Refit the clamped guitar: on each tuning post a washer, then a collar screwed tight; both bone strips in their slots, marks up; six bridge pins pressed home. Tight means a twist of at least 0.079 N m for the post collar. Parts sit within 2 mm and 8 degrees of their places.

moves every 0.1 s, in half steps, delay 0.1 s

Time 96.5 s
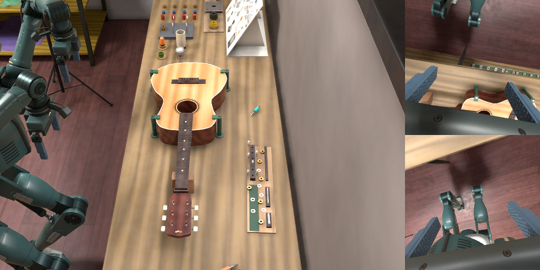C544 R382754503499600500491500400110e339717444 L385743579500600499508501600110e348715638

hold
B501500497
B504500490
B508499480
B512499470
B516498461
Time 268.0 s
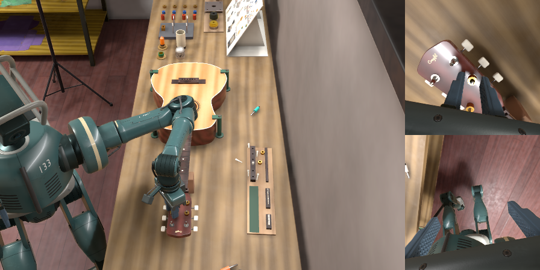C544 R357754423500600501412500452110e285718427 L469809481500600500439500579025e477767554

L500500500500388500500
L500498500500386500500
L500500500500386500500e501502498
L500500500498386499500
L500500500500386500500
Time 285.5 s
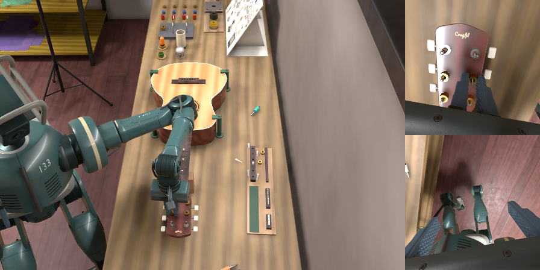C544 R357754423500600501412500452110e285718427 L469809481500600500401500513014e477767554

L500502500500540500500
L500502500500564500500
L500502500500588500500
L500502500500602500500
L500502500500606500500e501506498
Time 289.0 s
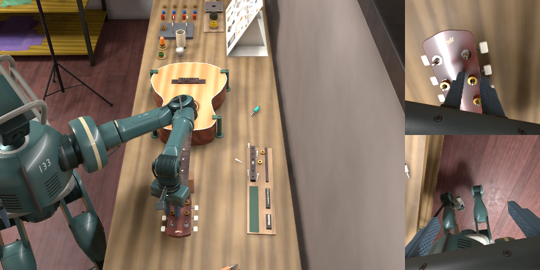C544 R357754423500600501412500452110e285717427 L469810481500600500411500545026e477767554

L500500500500540500500
L500500500500552500500
L500500500500556500500
L498500499500558500500
L498500499500558500494
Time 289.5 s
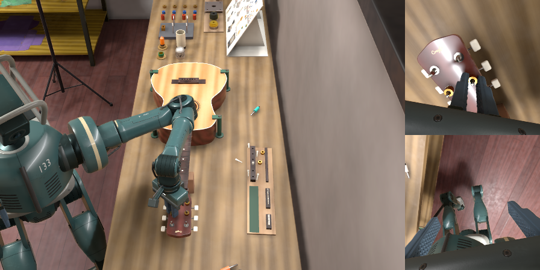C544 R357754423500600501412500452110e285717427 L469810481500600500432500573014e477767555

L500500500500560500500e501506498
L500500500500558500500
L500500500500486500500
L500500500500464500500
hold
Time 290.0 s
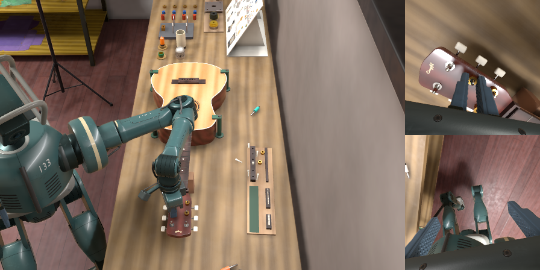C544 R357754423500600501412500452110e285717427 L469810481500600500468500595014e477768554

hold
hold
L500500500500524500500
L500500500500546500500
L500500500500538500500
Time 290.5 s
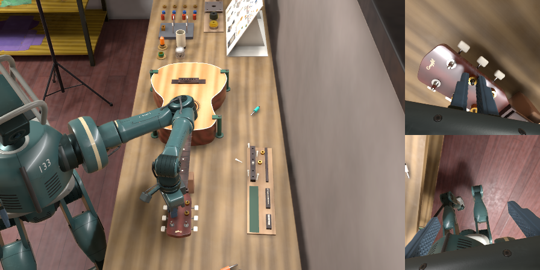C544 R357754423500600501412500452110e285717427 L469810481500600500464500593014e477768554

hold
hold
hold
L500500500500502500510
L500500500500502500507
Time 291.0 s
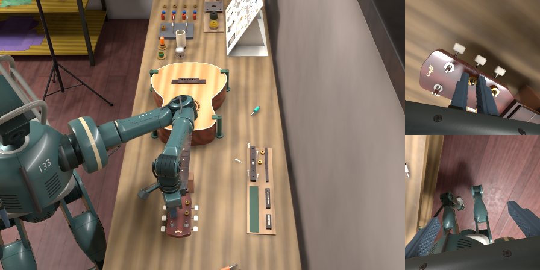C544 R357754423500600501412500452110e285717427 L469810481500600500474500597015e477767554

L500500500500500500500
hold
L500488500
L500468500
L516458515500480500500
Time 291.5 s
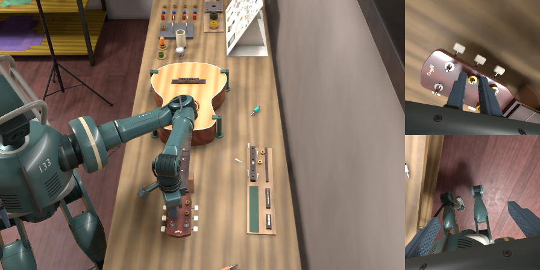C544 R357754423500600501412500452110e285717427 L469808481500600500475500597021e477767554

L543462540500446500500
L567476563500420500500
L578494575500410500500
L569506569501418498500
L551510550501442498500e488536526
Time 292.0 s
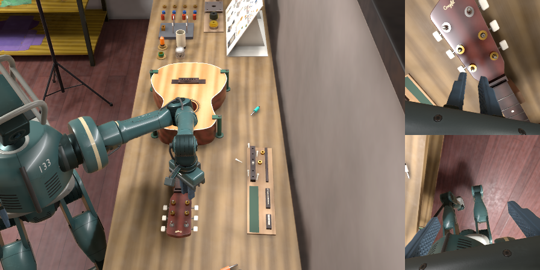C544 R357754423500600501412500452110e285718427 L483801494500600499426500567021e475776562

Re502498501 L538508537501456498500e487510523
L533506534503462499500e490502520
L533506534503462499500e491502518
L545508541500452500500e487504523
L562514559498430499500e481510528
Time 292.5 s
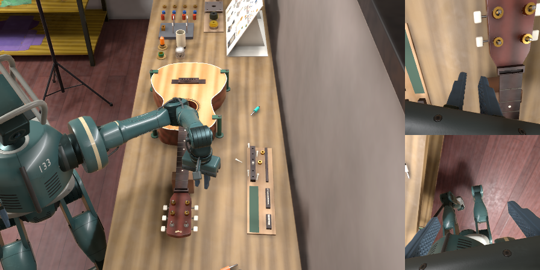C544 R357754423500600501412500452110e285717427 L493803504500600500405500532021e472781567

L574518573501414498500
L579522576501410498500
L579524576501408498500
L578524577501408498500e494518506
L578526577501408498500
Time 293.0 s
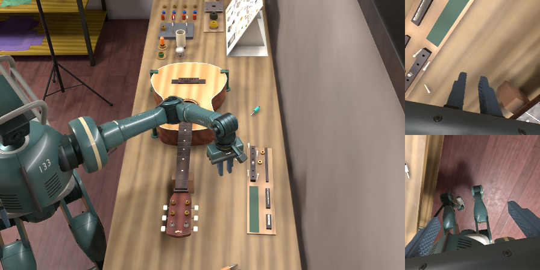C544 R357754423500600501412500452110e285717427 L511808520500600500407500463021e467784573

L578526575499408497500
L579526573499408497500
L579524573501410498500
L577524572501412498500
L572524566501418498500
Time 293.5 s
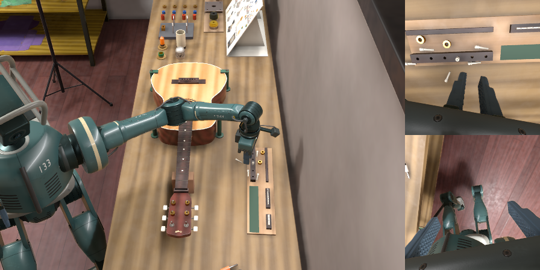C544 R357754423500600501412500452110e285718427 L534815542499600499474499403021e468785572

L557524552502434497500
L539522532502454497500
L521516516501474498500
hold
L503500499
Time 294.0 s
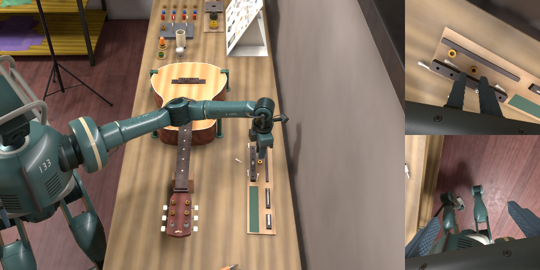C544 R357754423500600501412500452110e285718427 L545821552499600500520500402021e472781567

hold
hold
L501512498500512500500
L501526496500522500500
L501536498500520500500
L500538500500512500500
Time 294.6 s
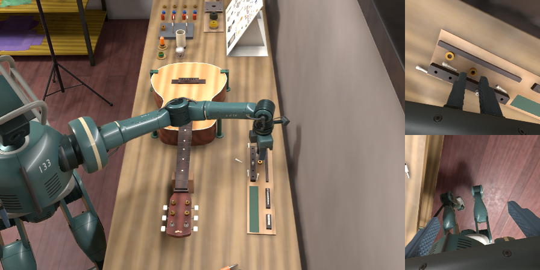C544 R357754423500600501412500452110e285718427 L545823552500600500512500401021e472781567

L500532500500506500500e496514502
L500524500
L500512500
hold
hold
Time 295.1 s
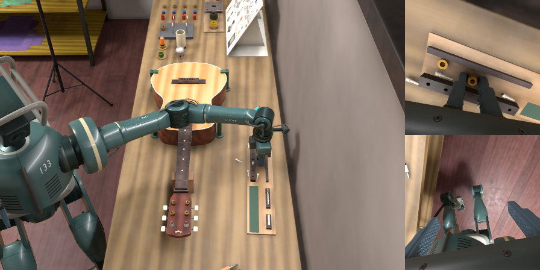C544 R357754423500600501412500452110e285718427 L545831552500600500506500400021e472783567

L500500500498500499487
hold
hold
hold
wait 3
L501478498
